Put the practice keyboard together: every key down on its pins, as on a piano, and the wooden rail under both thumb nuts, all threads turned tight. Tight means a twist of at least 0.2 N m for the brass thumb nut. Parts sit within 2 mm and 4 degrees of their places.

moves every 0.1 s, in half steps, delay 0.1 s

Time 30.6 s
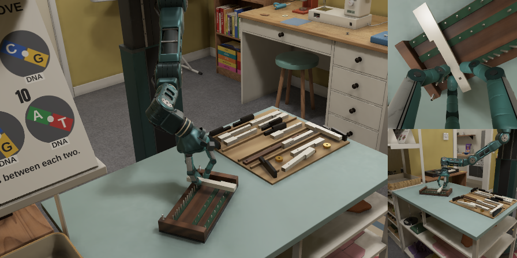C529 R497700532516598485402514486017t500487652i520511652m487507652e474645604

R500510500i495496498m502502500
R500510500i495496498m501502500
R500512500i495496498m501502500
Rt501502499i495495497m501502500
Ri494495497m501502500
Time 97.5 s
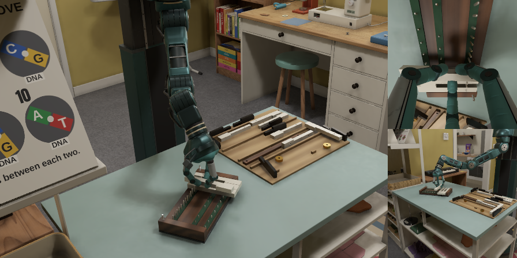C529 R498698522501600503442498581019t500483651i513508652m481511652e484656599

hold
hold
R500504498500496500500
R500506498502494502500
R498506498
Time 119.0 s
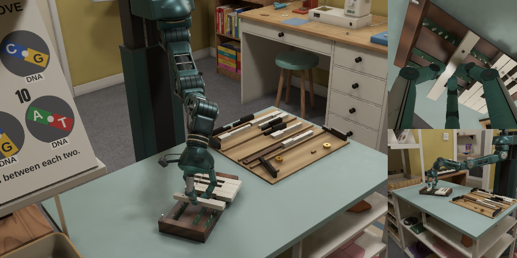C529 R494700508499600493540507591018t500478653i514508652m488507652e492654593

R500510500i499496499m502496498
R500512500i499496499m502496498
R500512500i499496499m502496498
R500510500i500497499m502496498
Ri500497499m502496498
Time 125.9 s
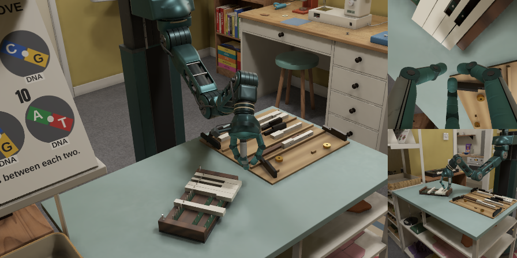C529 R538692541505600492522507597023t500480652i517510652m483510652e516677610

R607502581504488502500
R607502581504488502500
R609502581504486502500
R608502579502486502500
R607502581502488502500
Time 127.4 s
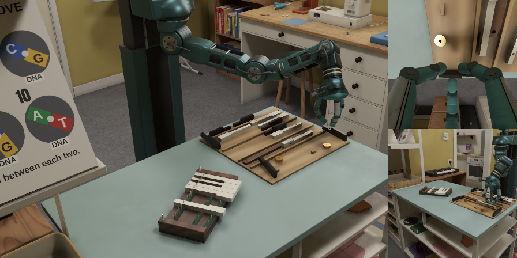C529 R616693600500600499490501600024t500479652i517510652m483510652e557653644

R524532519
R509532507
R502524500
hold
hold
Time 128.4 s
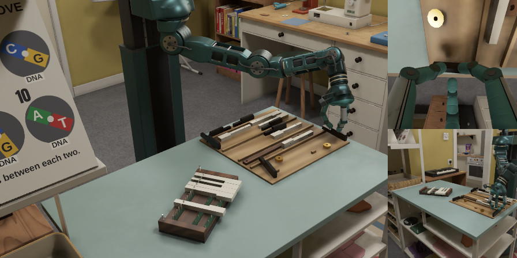C529 R620703604501600499488501599024t500479652i517510652m483510652e557655645

R500518500
R500516500
R500510500
hold
R500504498
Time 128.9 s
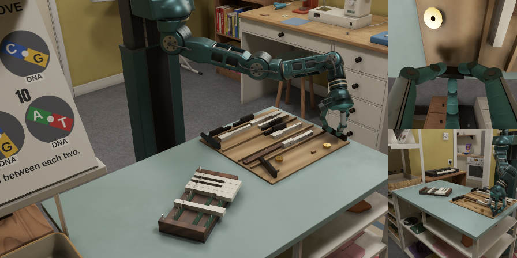C529 R620706604501600499488501599024t500479652i517510652m483510652e556657646

Rt500503500i498499500m502499500
R500502500t500505500i496498500m504498500
Rt500505500
Rt500505500i496498500m504498500
Rt500505500i496498500m502499500
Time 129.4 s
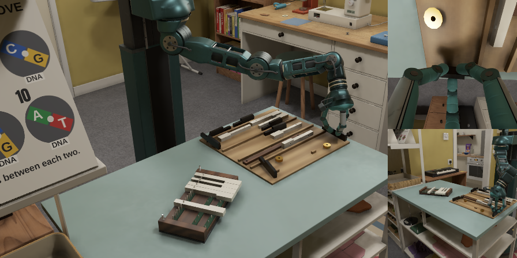C529 R620706604501600499488501599016t500484653i514508652m485508653e556657645

Rt500500499i496498500m499500500
Rt500499500i495497500
Ri495497500
Ri499499499m502499499
Rt500504498i496497497m506496497
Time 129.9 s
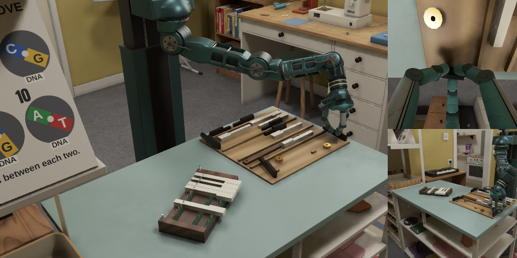C529 R620706604501600499488501599014t500484653i510506653m484509653e556657645

Rt500505498i495497496m507496497
Rm507496497
hold
hold
R500496500
R500490500
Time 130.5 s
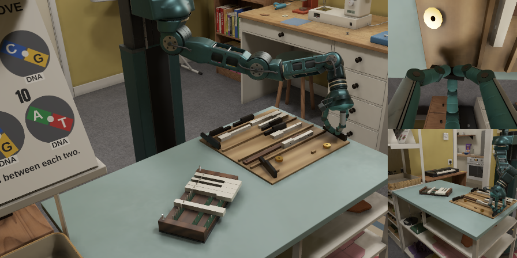C529 R620706604501600499488501599010t500488651i509505652m485509652e556657645

R500482500
R500478500
R500466500
R498456498500502500500
R489442493500514500500
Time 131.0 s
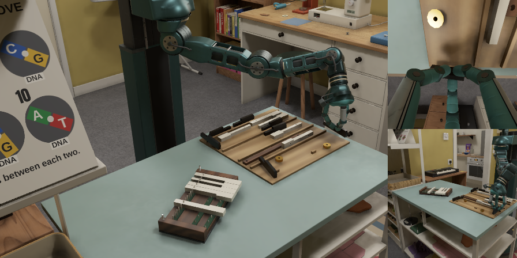C529 R620699604501600499488501599010t500488651i509505651m485509653e557654645

R478436485500532500500
R460448477500554498500
R447470470500572498500
R438490463502584498500
R439498457502586498500
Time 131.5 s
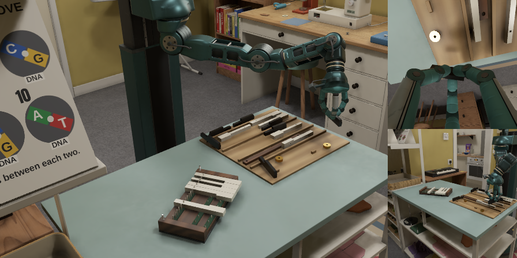C529 R612687599502600499530501595010t500488651i509505651m485509653e557646641

R448502442497584490500
R460500425492580479500
R471502408490578469500
R477500401488576462500
R479500401491576459500
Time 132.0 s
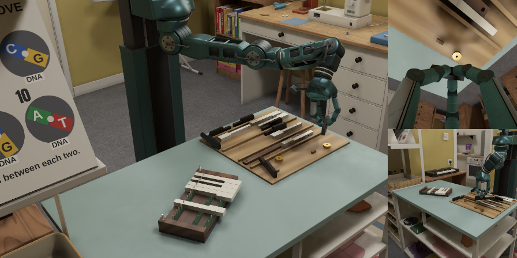C529 R601687580517598489585491552010t500488651i509505651m485509653e551640629

R480502409495574457500
R480500417499574458500
R477500423505574456500
R474498432509576457500
R471500440513576459500
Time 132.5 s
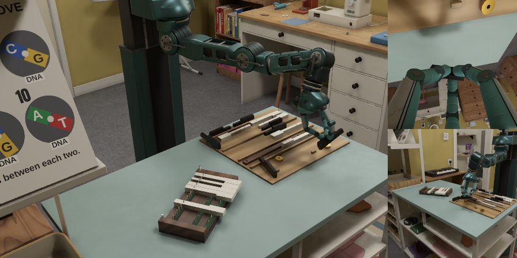C529 R597686558538587469590458490010t500488651i509505651m485509653e541639617

R470500448519576462500
R467500454522574464500
R463498457524576467500
R460498461526576467500
R462494463528574465500
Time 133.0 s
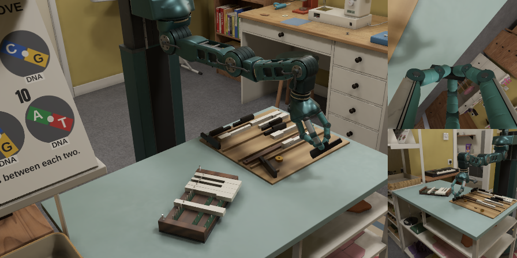C529 R588685545539581457546442433010t500488651i509505651m485509653e532639608

R464494468528572465500
R461492475532572466500
R456494483538572468500
R447492490542570471500
R438494495545568473500
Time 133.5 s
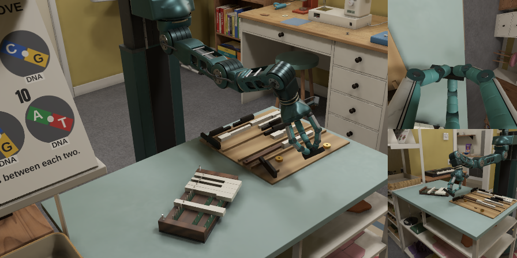C529 R578683538534583457478463410010t500488651i509505651m485509653e521648602

R425496501549566476500
R413496502551566480500
R395500504550568486500
R383504504549570494500
R371512505546574499500
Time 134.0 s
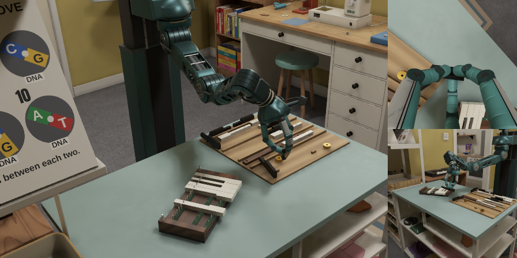C529 R555682539529593475425506434010t500488651i509505651m485509653e504660597

R367516505544576505500
R368520507539576511500
R377520504535578512500
R396516494527580509500
R416510482522582505500
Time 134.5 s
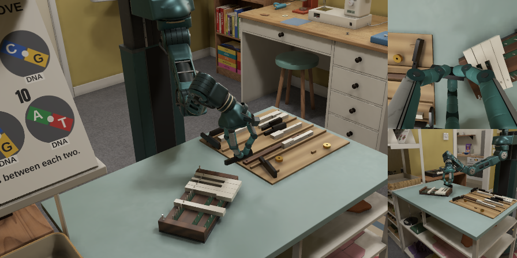C529 R522686540513599495401513500010t500488651i509505651m485509653e489670597

R431506472514584500500
R437504466510582499500
R445502467508574499500
R453504470506566499500
R464520478504552498500
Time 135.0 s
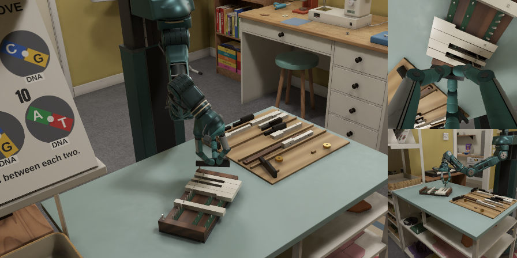C529 R505686533512599498425510565010t500488651i509505651m485509653e482672598

R474538485504538500500
R487546490502520500500
R496542496
R500526500
hold
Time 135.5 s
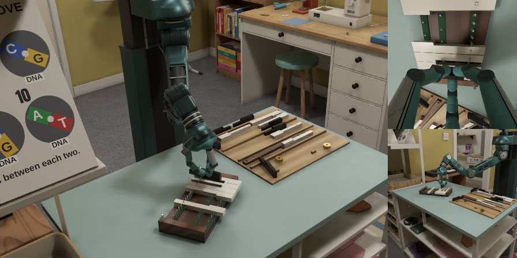C529 R501695530512599498442509581010t500488651i509505651m485509653e482677600

hold
hold
R502506500500498498500
R500508500502496496500
R500512500503494494500
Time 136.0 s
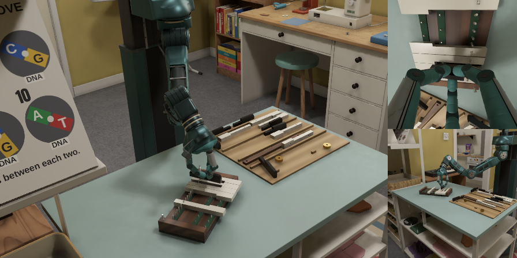C529 R501696530513599499441509580010t500488651i509505651m485509653e481677601

R498510500503494494500
R500510500
R500508500
R500508500
R500510500
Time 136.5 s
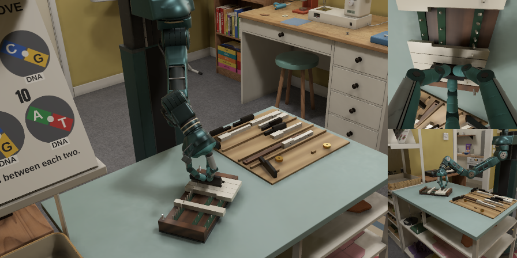C529 R501698530516599500439510579010t500488651i509505651m485509653e480678601

R500510500
R500512500
R500512500
R500510502
R500506502
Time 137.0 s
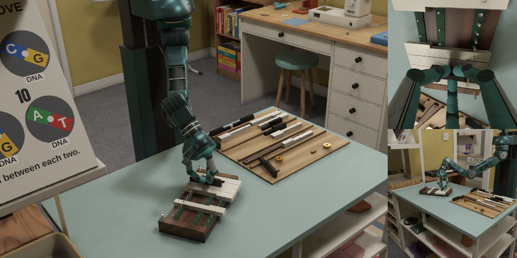C529 R501700530516599500439510579010t500488651i509505651m485509653e480679601

R500504500
hold
hold
R500504500
R500508500
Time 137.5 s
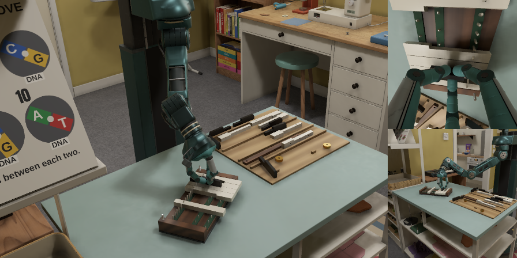C529 R501701530516599500439510579010t500488651i509505651m485509653e480679601

R500510500
R500510500
Rt500499500i499499499m505497498
Rt500495500i504502500m501500499
Rt500493501i508505501m498501500
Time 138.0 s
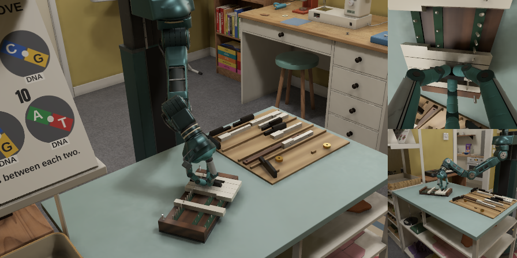C529 R501702530516599500439510579011t500486651i510506651m485509653e480680602

Rt500493501i508505501
Ri508504501m498501500
Ri506504501
R500500500i505503502
R500494500i505503502
